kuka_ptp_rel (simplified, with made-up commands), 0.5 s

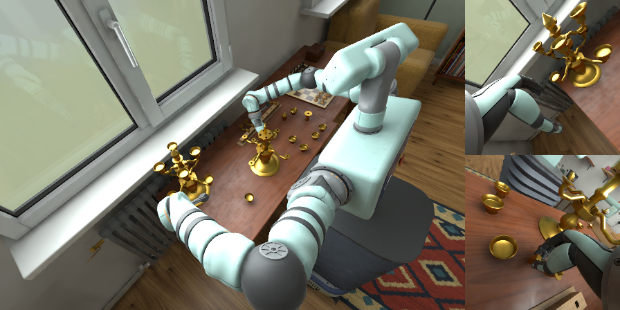R joints 80 36 -81 64 -89 98 51, 497 -108 29, -9 -11 -99, -73 68 -1, 7, tips 13 30 105, 20 50 105, 5 49 105. L joints 44 134 -54 121 123 -29 15, 414 475 254, -1 -1 -100, -100 0 1, 70, tips 12 2 105, 20 -80 105, 5 -80 105. Torso joints 198. Base. Camera 37 536 909, 46 -41 -79, -76 -64 -11

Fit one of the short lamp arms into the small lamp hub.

R: PTP_REL {A1 0.73, A2 0.91, A3 0.25, A4 1.44, A5 0.17, A6 0.47, A7 0.77}
R: GRIP(0.0)
R: SET_thumb({thumb_x 0.1, thumb_y 2.7, thumb_z -1.4})
R: SET_index({index_x -0.3, index_y -1.6, index_z -0.7})
R: SET_middle({middle_x -0.4, middle_y -2.8, middle_z -1.5})
L: PTP_REL {A1 0.03, A2 0.03, A3 -0.05, A4 0.03, A5 0.02, A6 0.03, A7 -0.04}
L: GRIP(70.6)
